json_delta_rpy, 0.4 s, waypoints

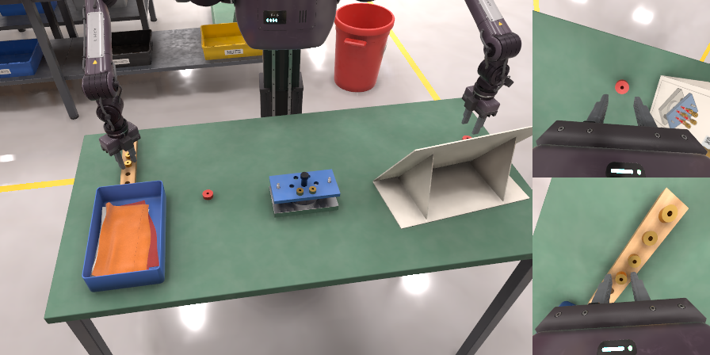R 285 -510 897, 0 0 -100, -72 69 0, 33. L 206 605 935, 0 0 -100, 96 28 0, 46. Base. Camera 1329 -88 1872, -70 1 -72, 3 100 -1

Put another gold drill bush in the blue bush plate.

{"right": {"position": {"x": -0.4, "y": -0.1, "z": -1.6}, "rotation": {"roll": 0.0, "pitch": 0.1, "yaw": 0.0}}, "left": {"position": {"x": -0.4, "y": 0.0, "z": 0.2}}, "base": {"forward": -0.2, "left": 0.1, "turn_left": 0.0}}
